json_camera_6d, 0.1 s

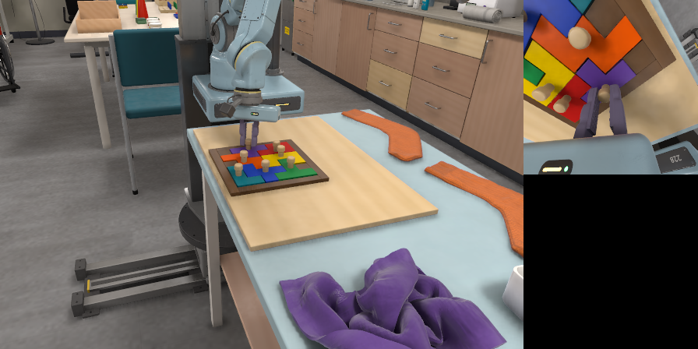R -39 -82 974, -5 95 32, -97 -12 20, 16. Camera 437, 1 -88 -47
{"arm": {"position": [-0.039, -0.082, 0.974], "rotation": [-0.224, 0.299, -0.928, -0.973, -0.122, 0.196], "gripper": 0.016}}

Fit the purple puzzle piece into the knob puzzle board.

{"arm": {"position": [-0.039, -0.081, 0.975], "rotation": [-0.224, 0.300, -0.927, -0.973, -0.121, 0.196], "gripper": 0.026}}
